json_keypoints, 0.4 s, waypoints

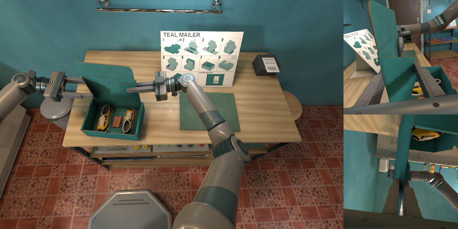R 644 -78 197, 0 99 -14, -100 0 3, 8. L 640 86 199, -1 -99 -14, -100 0 3, 61. Base. Camera 190 -222 830, 45 -5 -89, -3 -100 4
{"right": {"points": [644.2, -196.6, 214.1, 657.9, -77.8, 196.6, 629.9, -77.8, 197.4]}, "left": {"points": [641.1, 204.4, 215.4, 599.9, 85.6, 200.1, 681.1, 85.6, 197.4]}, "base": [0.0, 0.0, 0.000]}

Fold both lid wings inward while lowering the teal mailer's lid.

{"right": {"points": [605.9, -197.2, 208.4, 619.5, -78.4, 194.7, 600.1, -78.5, 189.5]}, "left": {"points": [602.7, 204.2, 209.9, 573.0, 85.3, 184.3, 642.0, 85.5, 202.8]}, "base": [-0.1, 0.7, 0.000]}
